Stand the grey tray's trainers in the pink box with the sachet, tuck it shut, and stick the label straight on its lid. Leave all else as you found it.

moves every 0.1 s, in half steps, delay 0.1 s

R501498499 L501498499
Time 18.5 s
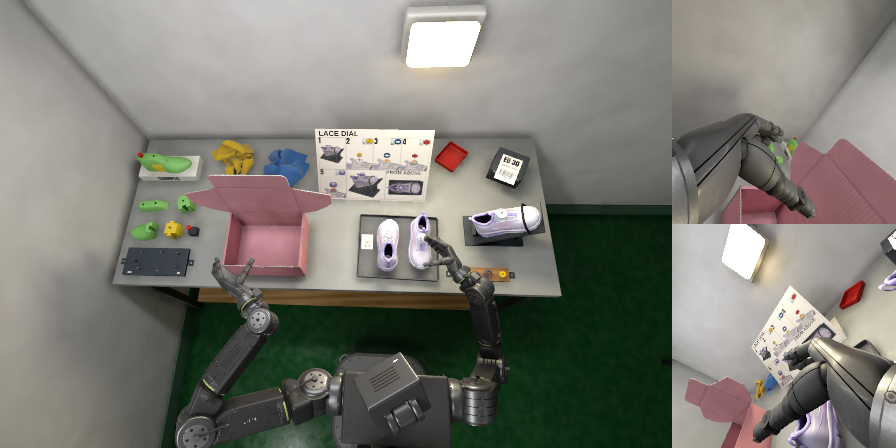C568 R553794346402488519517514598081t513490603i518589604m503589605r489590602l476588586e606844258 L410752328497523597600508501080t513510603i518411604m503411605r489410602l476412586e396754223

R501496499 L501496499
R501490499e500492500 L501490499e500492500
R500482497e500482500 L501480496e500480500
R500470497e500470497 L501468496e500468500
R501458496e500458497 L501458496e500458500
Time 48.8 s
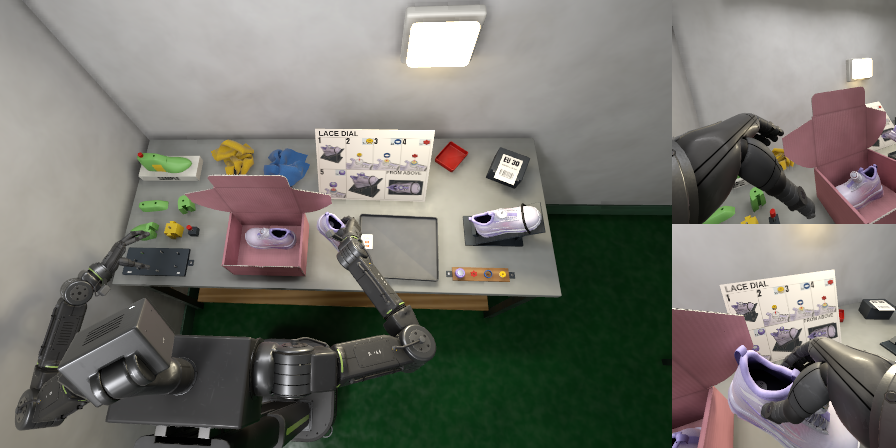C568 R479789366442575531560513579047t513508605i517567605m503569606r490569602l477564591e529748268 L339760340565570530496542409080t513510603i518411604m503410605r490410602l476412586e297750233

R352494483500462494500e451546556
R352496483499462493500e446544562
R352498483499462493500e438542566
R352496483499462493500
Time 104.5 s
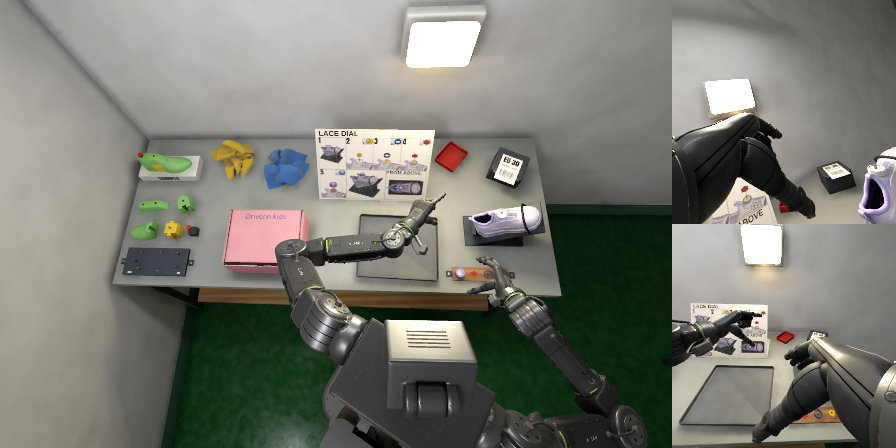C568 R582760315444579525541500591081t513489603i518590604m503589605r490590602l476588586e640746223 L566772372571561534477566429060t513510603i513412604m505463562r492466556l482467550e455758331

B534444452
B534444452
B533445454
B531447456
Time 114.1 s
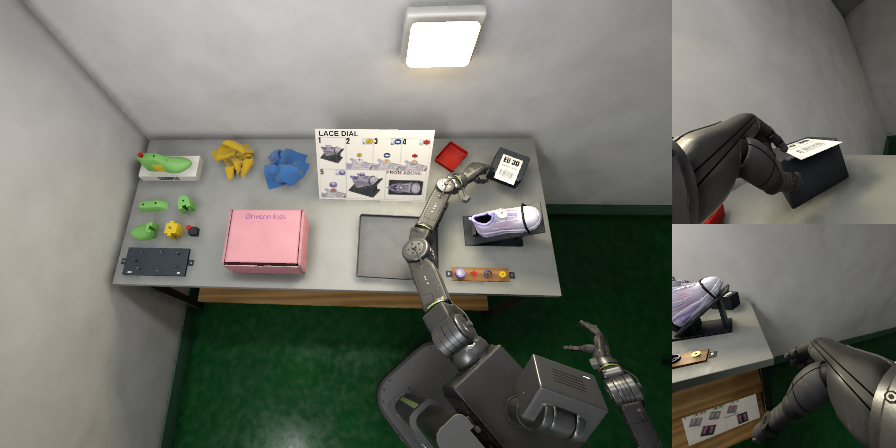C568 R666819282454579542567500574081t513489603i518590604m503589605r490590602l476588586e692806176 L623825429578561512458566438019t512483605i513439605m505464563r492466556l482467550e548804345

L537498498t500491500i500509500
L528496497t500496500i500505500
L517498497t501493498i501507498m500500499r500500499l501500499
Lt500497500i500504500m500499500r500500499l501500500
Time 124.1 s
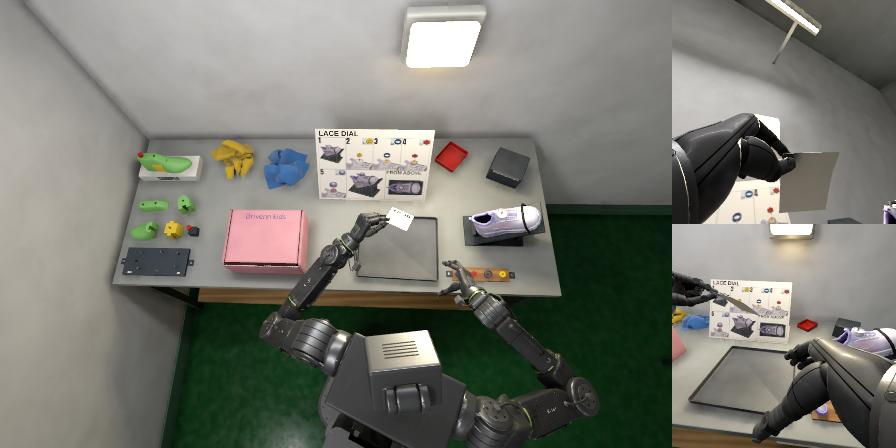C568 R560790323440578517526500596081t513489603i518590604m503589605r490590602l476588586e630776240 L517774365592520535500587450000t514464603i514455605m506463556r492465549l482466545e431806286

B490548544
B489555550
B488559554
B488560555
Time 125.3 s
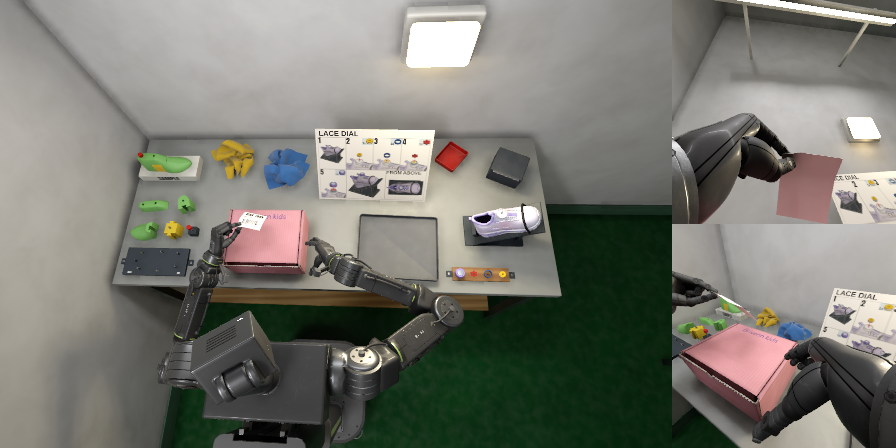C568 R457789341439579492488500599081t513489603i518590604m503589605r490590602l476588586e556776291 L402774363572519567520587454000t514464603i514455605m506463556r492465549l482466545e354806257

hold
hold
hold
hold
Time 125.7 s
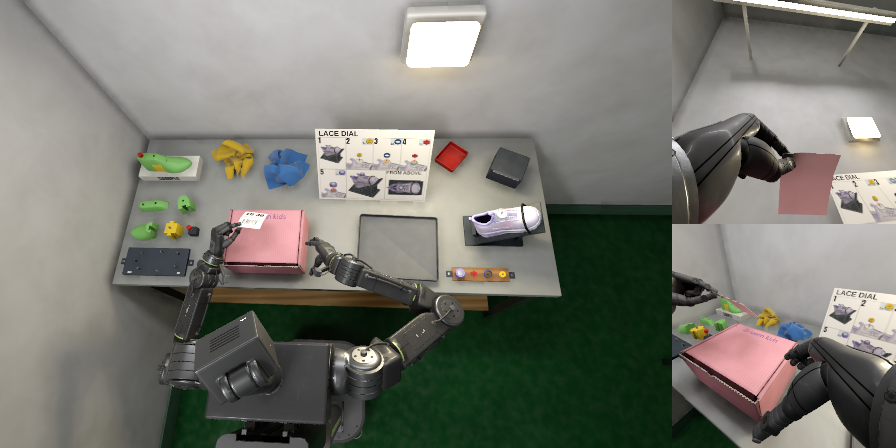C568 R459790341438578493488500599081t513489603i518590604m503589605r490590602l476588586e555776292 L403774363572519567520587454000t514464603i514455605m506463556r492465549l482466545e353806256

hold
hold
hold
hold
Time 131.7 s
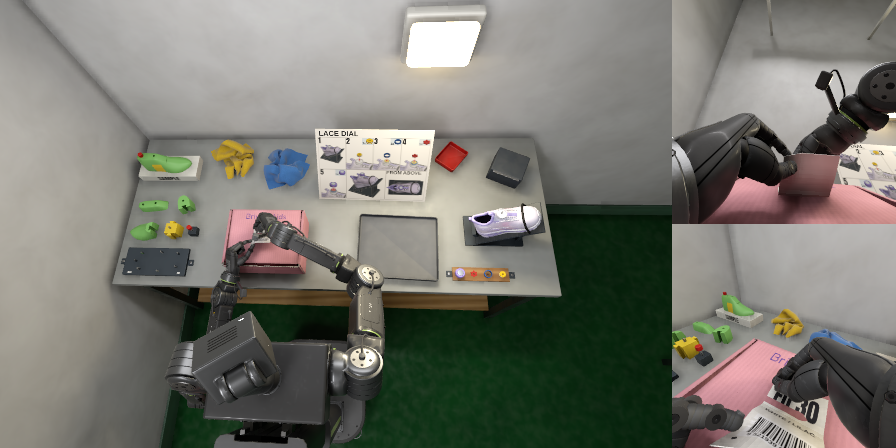C568 R407808375439579492487500599000t512539603i517543606m504541605r490540601l478543592e502784317 L405801357565522573536575445002t514471604i513449605m506462555r492464549l482465544e376813240

Rt503513494l499500500 Lt499509500m500500502l500501503
L500498494t499506501m500500502r500502503
L499498487t500503501r500502503l500500501
Rt503514494 L493496476t500500501r500501503l500500501
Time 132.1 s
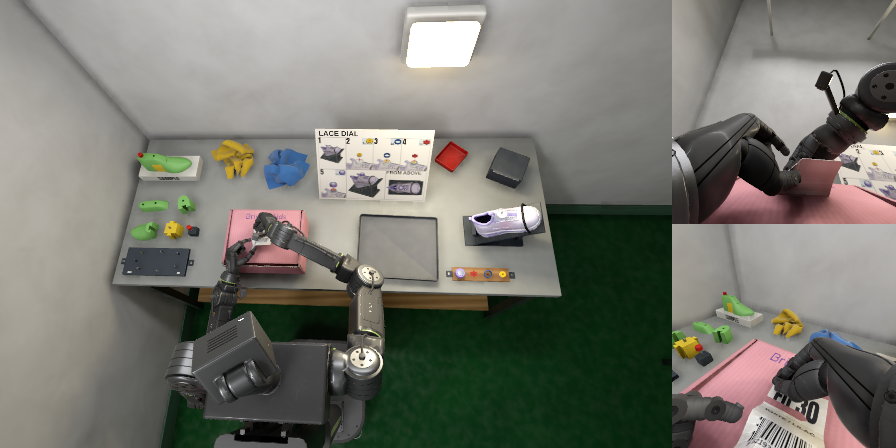C568 R407808375439579492487500599000t512539603i517543606m504541605r490540601l478543592e502784317 L405801357565522573536575445015t512482604i513445605m506463559r492465553l482466547e376813240

L488494467t500498500m500500502l500500501
L476490456t501506500i500492500r500500501l500500501e491486459
L462484447t501512499i500487500l500500501e484478449
Rt503513494 L448478441t501511500i500485500m500500501e472472443
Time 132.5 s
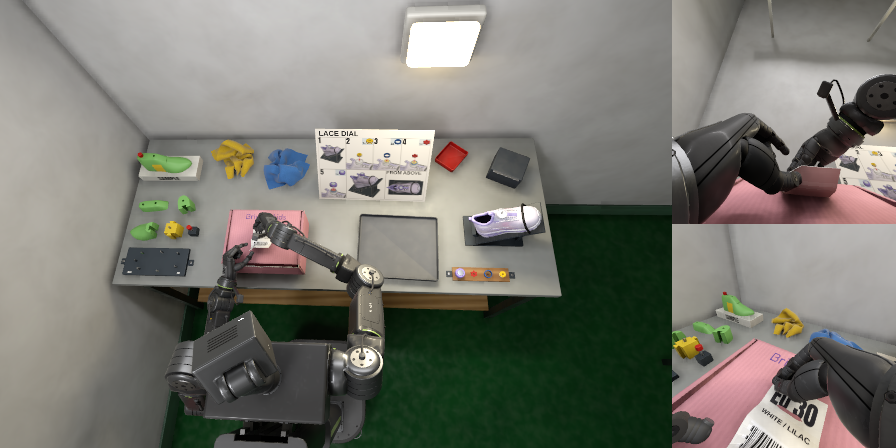C568 R407808375439579492487500599000t512539603i517543606m504541605r490539601l478543591e502784317 L402800352565522573536575445019t512484605i513442605m506463561r492466555l482466548e375812235

L434470438t500506500e465464442
L422466437t500501500e463458439
L414462435500500500500l501501501e464454437
Rt503514494 L420464441e471456445
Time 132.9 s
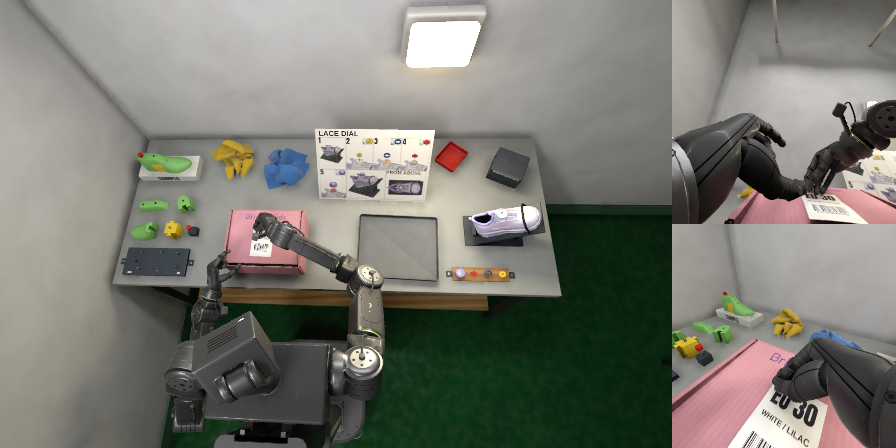C568 R407808375439579492487500599000t512539603i517543606m504541605r490539601l478543591e502784317 L391796341565523572536575445033t513492604i513429605m506463562r492466555l482466549e370806225

L434468450e479464456
L454476464e488476470
Le496488484
Rt503513494
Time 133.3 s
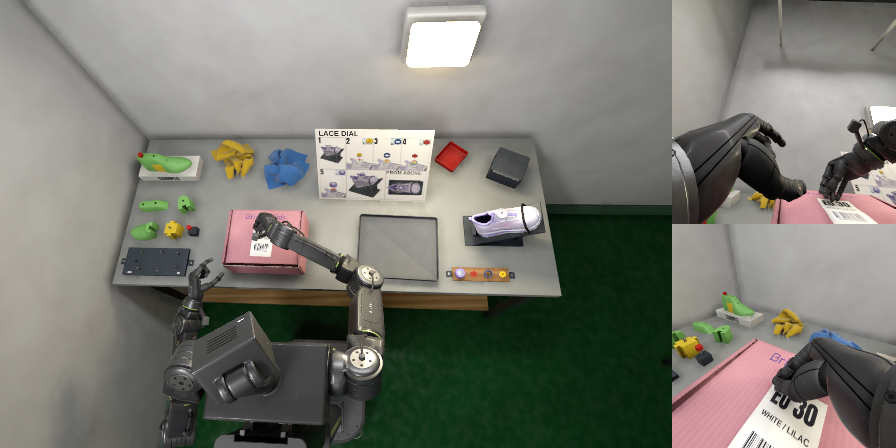C568 R407808375439579492487500599000t512539603i517543606m504541605r490539601l478543591e502784317 L380791334565523572535575444033t513492604i513429605m506463562r492466555l482467550e365799217

hold
hold
Rt503514494
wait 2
Rt503513494
hold
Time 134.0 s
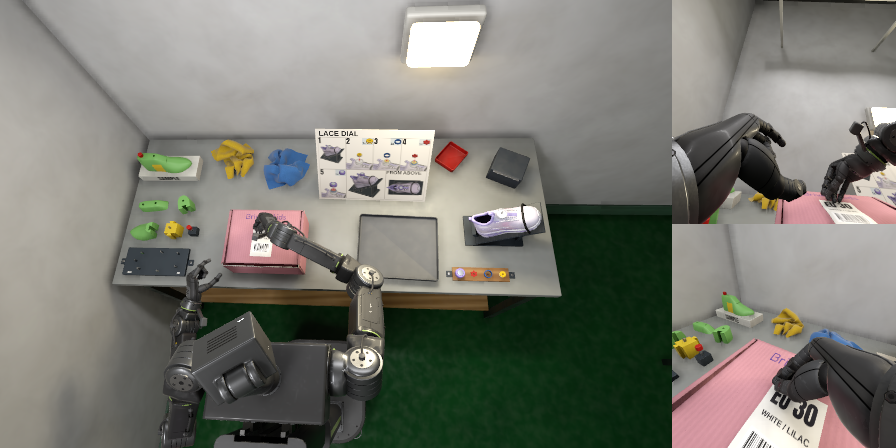C568 R407808375439579492487500599000t512539603i517543606m504541605r490539601l478543591e502784317 L380791333565523573536575445033t513492604i513429605m506463562r492466555l482467550e366799216

hold
Rt503514494
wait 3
Rt503513494
hold
Lt500503500i500498500
R502502490 Lt500508500i500492500
R502502482t503514494 Lt500513500i500487500
R500502469 Lt500516499i500484499
R499504459
R499506453t503513494
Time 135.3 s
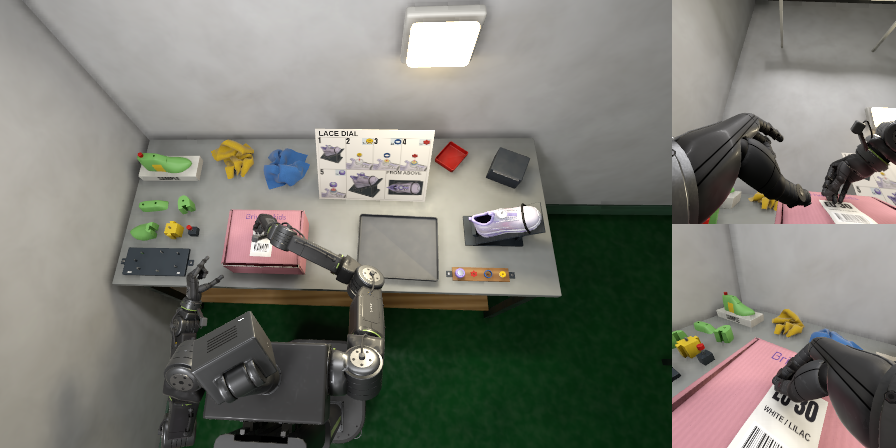C568 R407808373439579492487500599000t512539603i517543606m504541605r490541601l477543592e503785316 L380791333565523572536575445052t513504604i513416605m506463562r492466555l482467550e366799216

R498506452
R499506450
R498506449t503514494
R498506449
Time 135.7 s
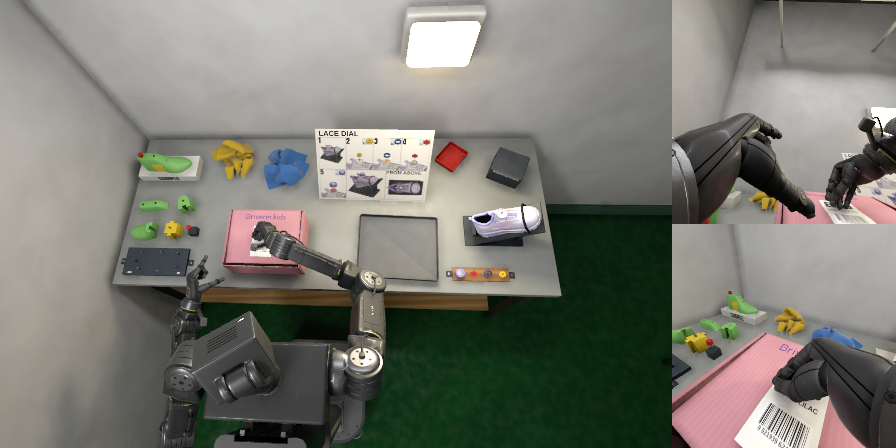C568 R407808365439579493487499599000t512539603i517543606m504541605r490541602l477543592e504788314 L380791333565523572536575445060t513510603i513413604m506463562r492466555l482467550e366799216

R498506449
R499504450t503513494
R498506452e507512487
R488504459e497510491
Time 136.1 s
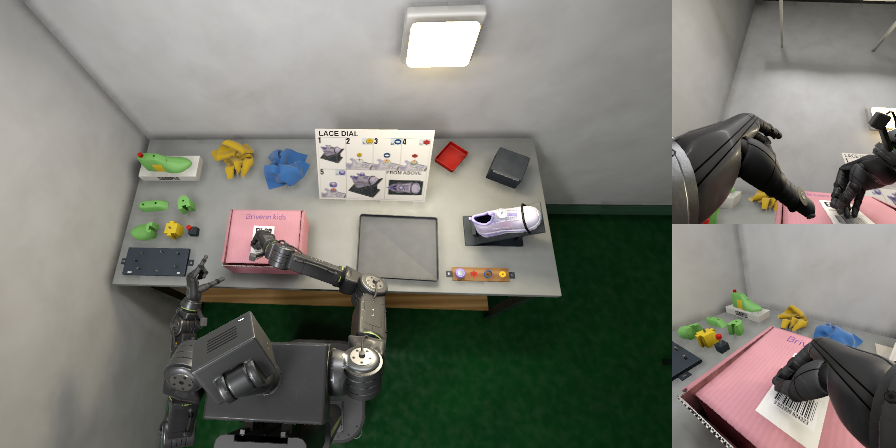C568 R406809358439579493487499599000t512539603i517543606m504541605r490541602l477543592e505791311 L380791333565523572536575445060t513510603i513413604m506463562r492466555l482467550e366799216

R478504469
R466504485499498501500t503514494
R465502507
R474500531
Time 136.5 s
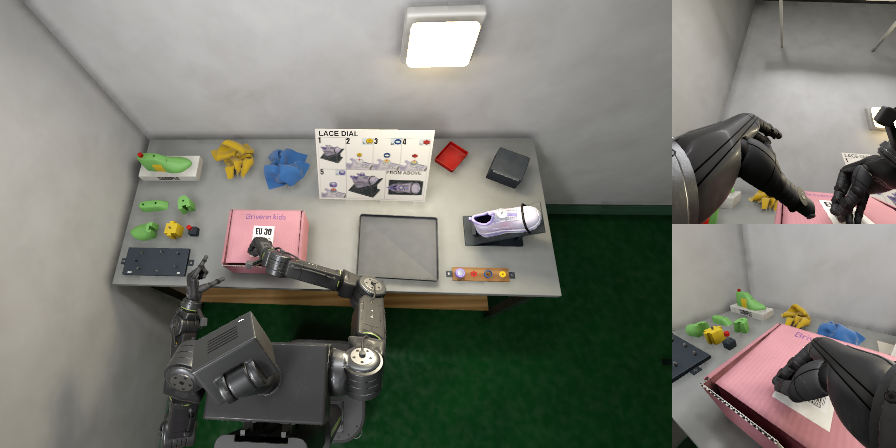C568 R403809353439579492487500599000t512539603i517543606m504541605r490540601l477543591e503793310 L380791333565523572536575445060t513510603i513413604m506463562r492466555l482467550e366799216

R488498551
R498498566t503513494
R505496574
R506496575
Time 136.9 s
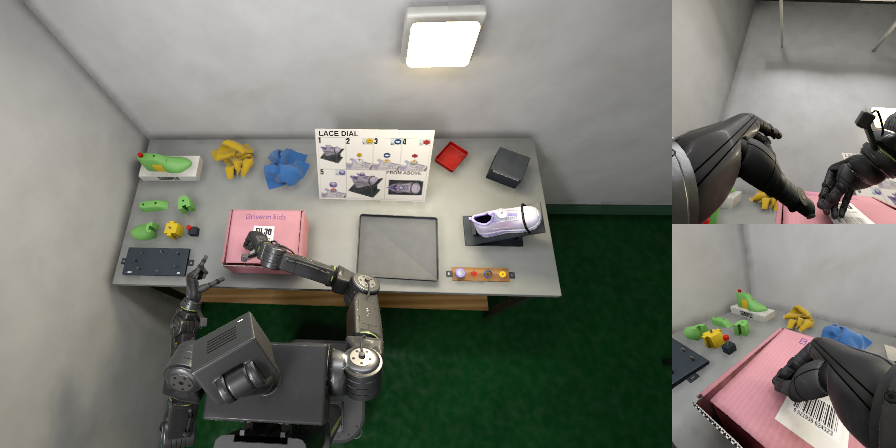C568 R400809359439579491486500599000t512539603i517543606m504541605r490539601l478542591e499790313 L380791333565522573536575445060t513510603i513413604m506463562r492466555l482467550e366799216

R508496574e487468524
R515496567t503514494
R525498554
R541498533
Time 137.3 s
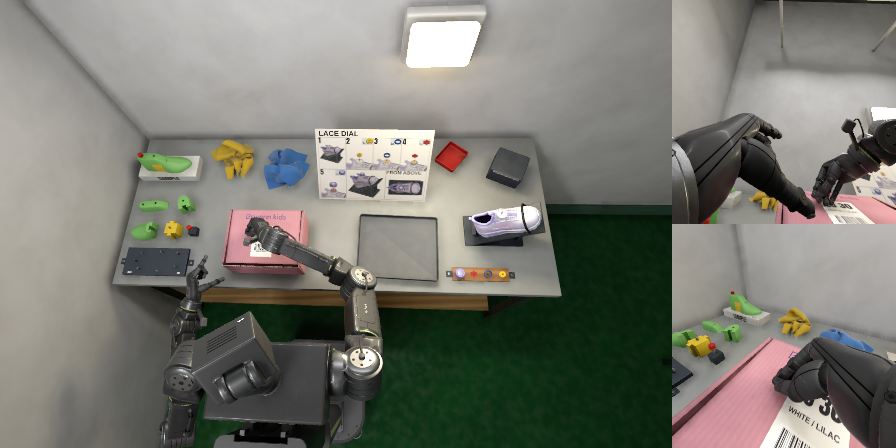C568 R400808372439579491486500599000t512539603i517543606m504541605r490539601l478542591e497785317 L380791333565523573536575445060t513510603i513413604m506463562r492466555l482467550e366799216

R556500515t503513494
R562500498
R557502484
R539504462
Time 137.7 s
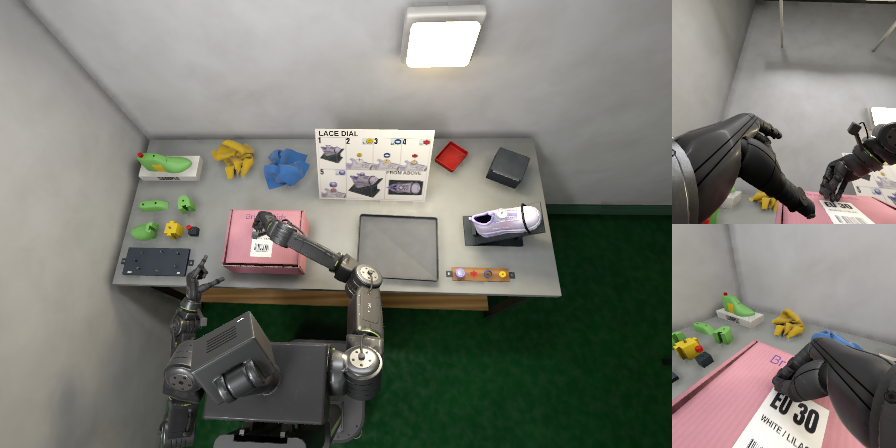C568 R408808376439579492487500599000t512539603i517543606m504541605r490540601l478543591e502784317 L380791333565523572536575445060t513510603i513413604m506463562r492466555l482467550e366799216

R522504442t503514494
R508506428e529524478
R501506424e523524478
R499506422t503513494e517524478
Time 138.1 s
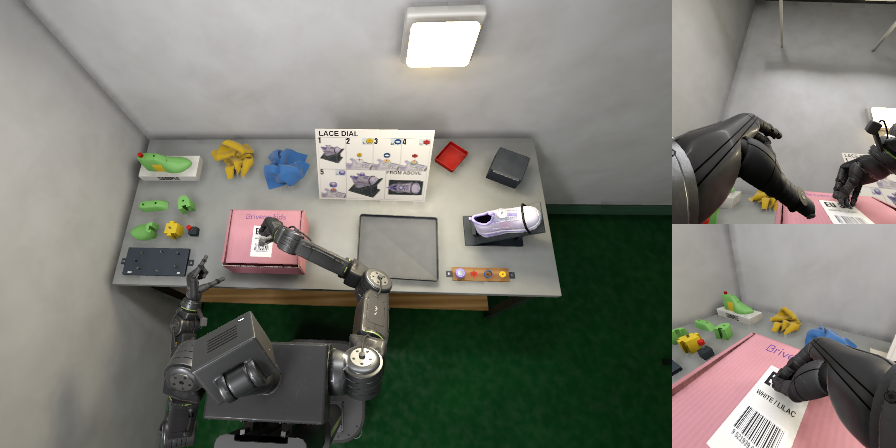C568 R413808369439579492487499599000t512539603i517543606m504541605r490541601l477543592e509788314 L380791333565523572536575445060t513510603i513413604m506463562r492466555l482467550e366799216

R498506424e514524475
R498500426
R499490436i499490496m500496498l500501500
R506470455t501499500i500502500m499508502r499507503l497510502
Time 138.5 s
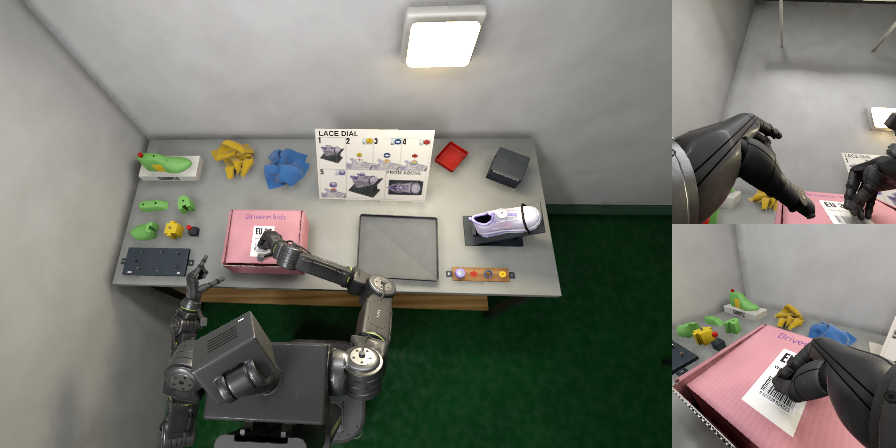C568 R412809357439579492487499599000t512539603i517543606m504541605r490541602l477543592e512791310 L380791333565523572536575445060t513510603i513413604m506463562r492466555l482467550e366799216

R517450475t500471504i501527503m499531504r499532504l496527501
R540436489t500457502i502539501m499542502r498544500l500541495
R558432494t501455499i500540497m501539498r500537498l502533493
R564440494m501523496r502520496
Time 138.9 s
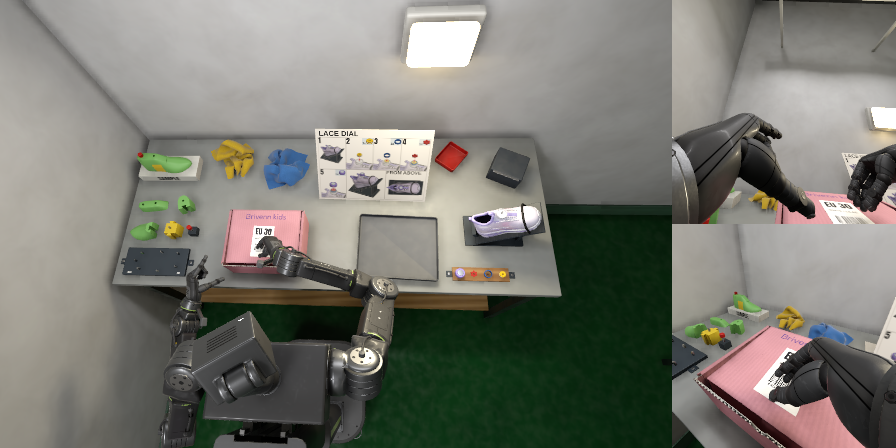C568 R414802351439579492487500599036t512518607i518565609m502567609r488568607l473568593e514791310 L380791333565522572536575445060t513510603i513413604m506463562r492466555l482467550e366799216

R557452495r502509498l502507496
R537470495
Rr500502499
R507494499
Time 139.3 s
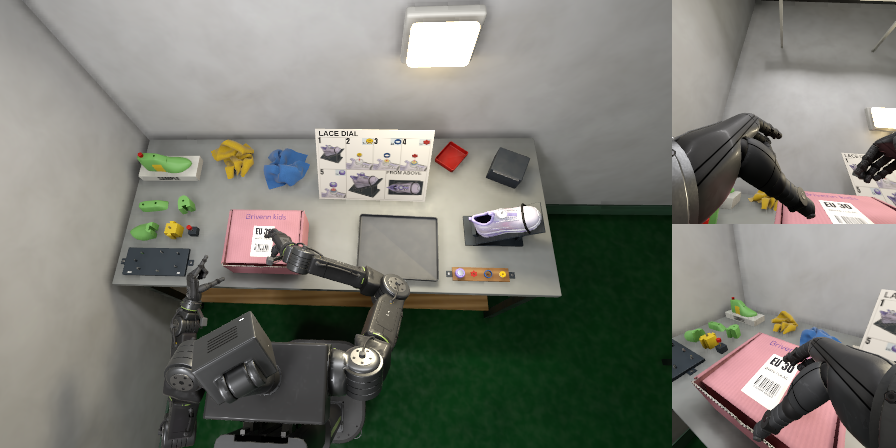C568 R424794351439579492487500599081t513490603i518585606m503589605r490590603l477586587e521788310 L380791333565523572536575445060t513510603i513413604m506463562r492466555l482467550e366799216

Rl499502499
hold
hold
hold
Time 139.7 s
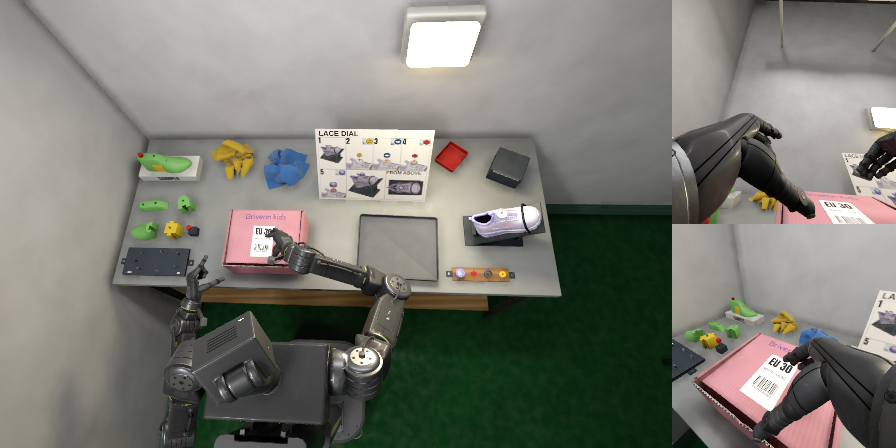C568 R424793351439579492486500599081t513490603i518585606m503590605r489590602l477587586e522787310 L380791333565523572536575445060t513510603i513413604m506463562r492466555l482467550e366799216

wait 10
R494500514497502500500e494490511 L508504500
R487502532492502500500 L516510502
R478504558484504501500 L527520505
R471504576480506503500 L535526507
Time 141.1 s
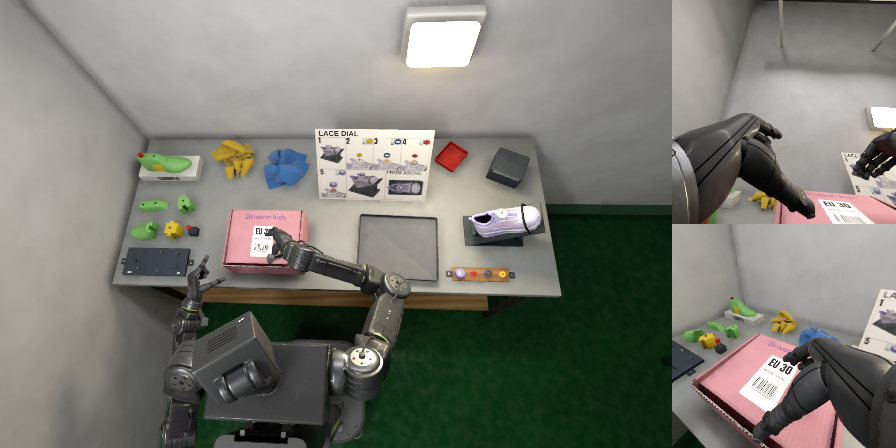C568 R423793353439579491487502599081t513489603i518585606m503590605r489590602l476588586e521786312 L381791334565522573536575445060t513510603i513413604m506463562r492466555l482467550e366799217

R464504589477506503500 L542530509
R462506593477508503500 L545532509
R462506596477508503500 L544532508
R464506594477508503500 L542532509
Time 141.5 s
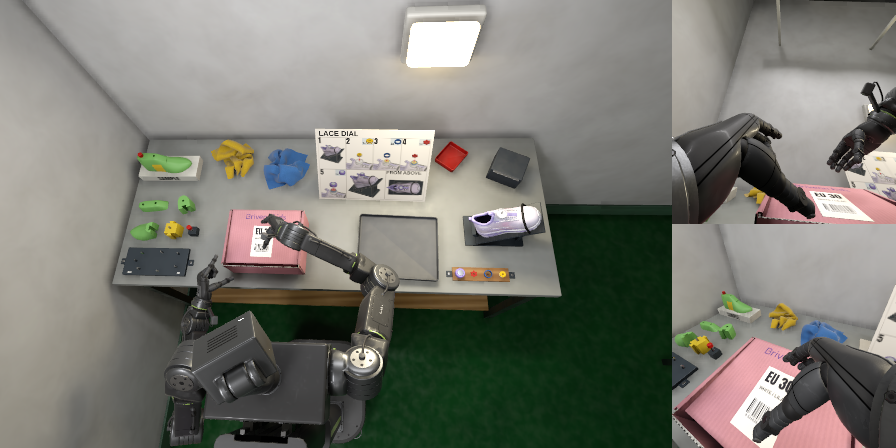C568 R418795366438576482490515598081t513490603i518585606m503590605r489590602l476588586e512782317 L387796335565522573536575445060t513510603i513413604m506463562r492466555l482467550e371802218

R462508593477508503500i500504499 L540528509
R464510589477508503500 L537526512
R469518572482506501500e425448523 L531522514
R477528551487504501500e445454518 L527520516
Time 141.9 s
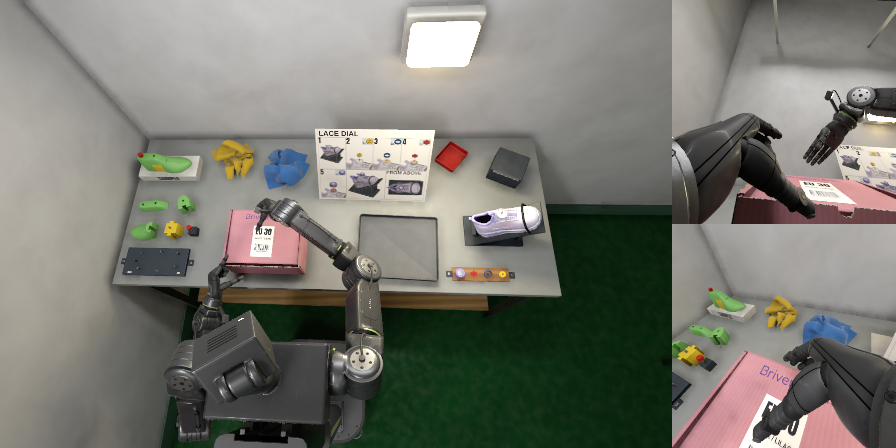C568 R411796382436572474493528596081t513490603i518587605m503590605r489590602l476588586e498775323 L393802337565522573536575445060t513510603i513413604m506463562r492466555l482467550e376805220

R488540528493504501500e473472510 L524516516
R497548508e491490503 L522514517
R501546499e503500500 L520510514
R503538494e504504499 L514508511
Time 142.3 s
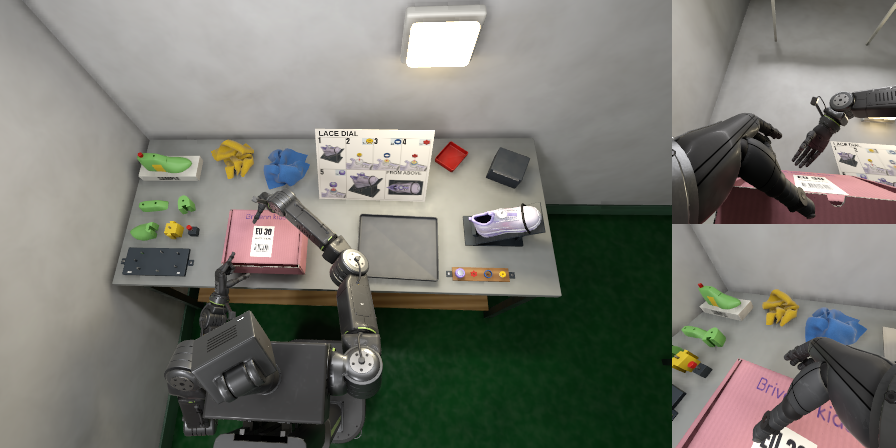C568 R408802389435570470494535594081t513490603i518589604m503590605r489590602l476588586e491770325 L397805340565522573536575445060t513510603i513413604m506463562r492466555l482467550e379808223

R502522490e508502500 L510504513
R502510484e513500502 L505502517
R502502482 L503500520
R502500482 L501498521
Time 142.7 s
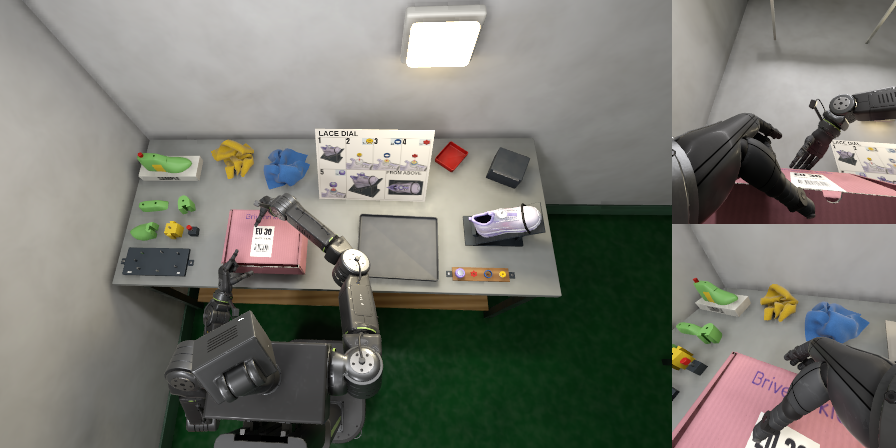C568 R408807388435570471495534594081t513490603i518589604m503590605r489590602l476588586e492770325 L399806343565522573536575445060t513510603i513413604m506463562r492466555l482467550e379809226

R503500483 L501498518
R502498484 L503498517
L503500511
R500498492 L503500509
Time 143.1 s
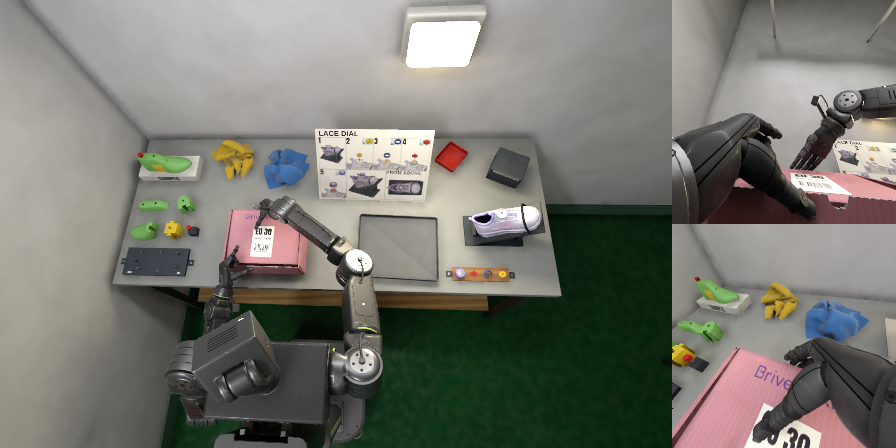C568 R408807385435570471495534594081t513490603i518589604m503590605r489590602l477589585e495771325 L399806347565522572536575445062t514513602i513413604m506463562r492466555l482467550e378810229

Lt499497501
Rr500499501 L503498503t498496501
Rl499498501
Rm500498501r500498501 Lt497495501
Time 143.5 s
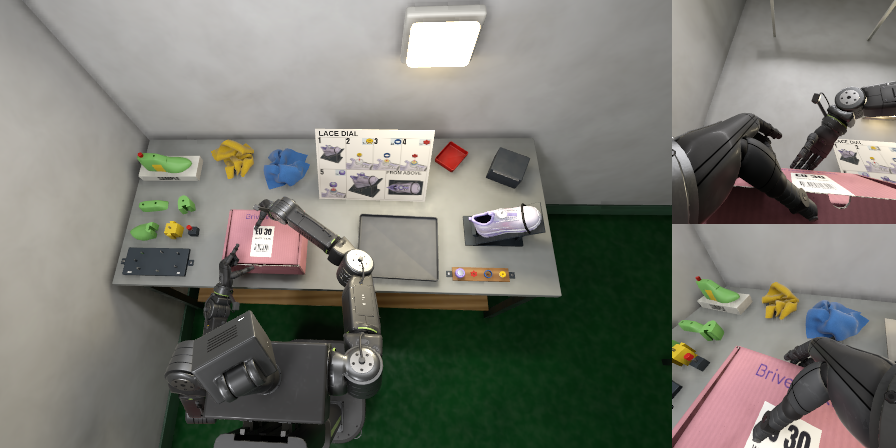C568 R408807385435570471495534594081t513490603i518589604m503591605r489592602l477589585e495771325 L399806348565523572535575444062t514513602i513413604m506463562r492466555l482467550e377810230

Rl499497502
Rr500497501 Lt497494502
Rl500497502
Rr500497501 Lt497494502
Rm500498500l499497502
R501498499r501497501 L501498496
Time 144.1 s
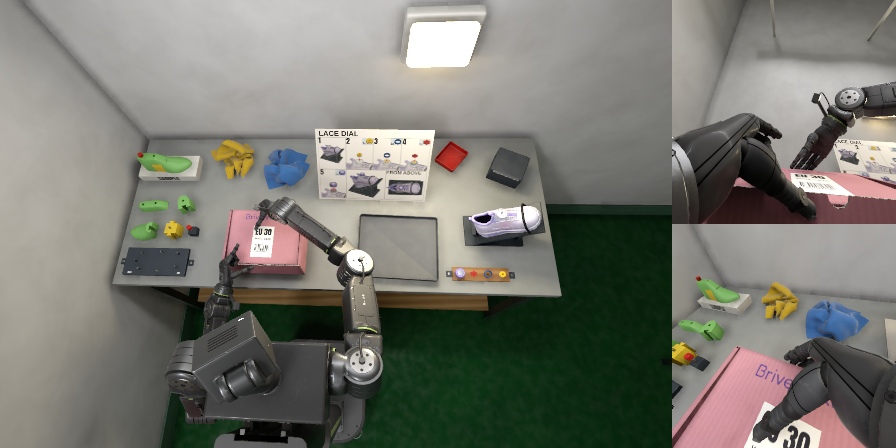C568 R408807385435570471495534594081t513490603i518589604m503590605r489591602l477588586e495771325 L399806348565523572535575444061t513512603i513413604m506463562r492466555l482467550e377811230

R501496504m500498500 L500496489t497494501
R503488511 L496494479
R505474517m500499500r500498500 L490492467t498495501
R513456516m500501500r500501499l500501500 L482488456t500499500e500482463
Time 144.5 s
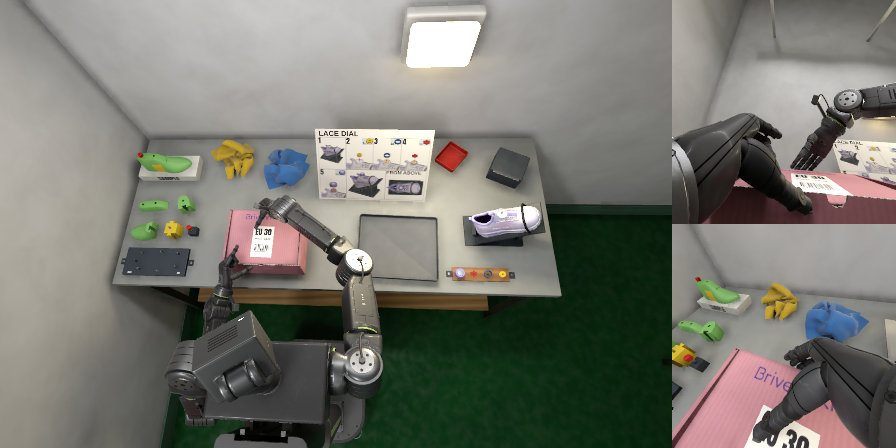C568 R408806386435570471495534594081t513490603i518589604m503588605r490588603l476586587e494770325 L399806346565523572536575444056t511507604i513413604m506463562r492466555l482467550e377810229

R523438509r499502499l501502499 L471480450t502503500e493476456
R535428496 L460474447t502505499e485472453
R548428481 L450470446e479468453
R564438465 L444466443e478464452
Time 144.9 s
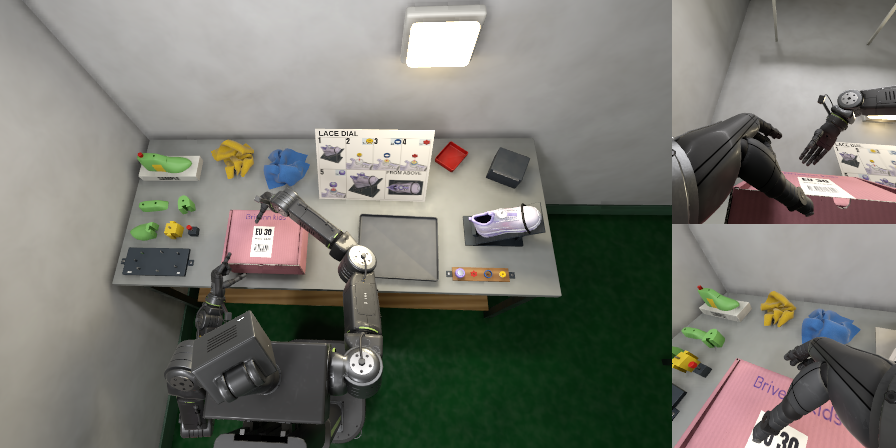C568 R412797387435570471495534594081t513489603i518589604m503589605r489590602l477587586e497766326 L393802338565523572536575444059t512509604i513412604m506463562r492466555l482467550e376806222

R580452450 L441466443e479462453
R590464437 L441466443e481460455
R596470432 L441466443e485460456
R597474430 L445468447e489464460
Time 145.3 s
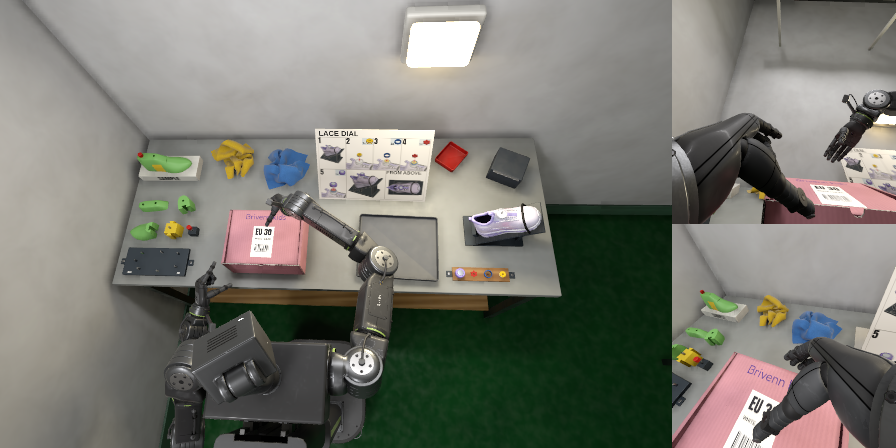C568 R424789380434570472496534594081t513489603i518589604m503589605r489590602l477588586e512766325 L383797329565523572535575444060t512510603i513412604m506463562r492466555l482467550e373800214

R596476429 L454472456e492470469
R596476429 L468480467e496478479
R596476429 Le499490490
R596476429
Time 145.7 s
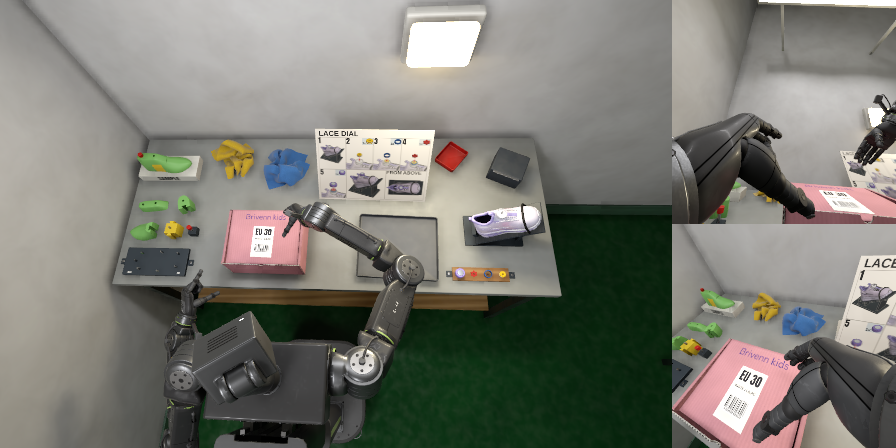C568 R440785368434570472496533594081t513489603i518589604m503589605r489590602l477588586e530767319 L376793322565523572535575444060t512510603i513412604m506463562r492466555l482467550e371794207

R596476429
R588478433e587482440
R574482444
R551488461
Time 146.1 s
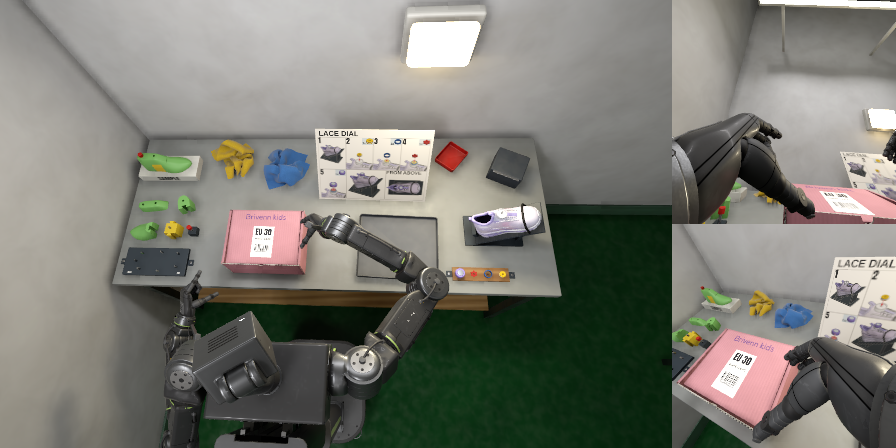C568 R455781357434570472496533594081t513489603i518589604m503589605r489590602l477588586e545766310 L375793321565523572535575445060t512510603i513412604m506463562r492466555l482467550e371794207

R529494478 L499500499
hold
hold
R500498497
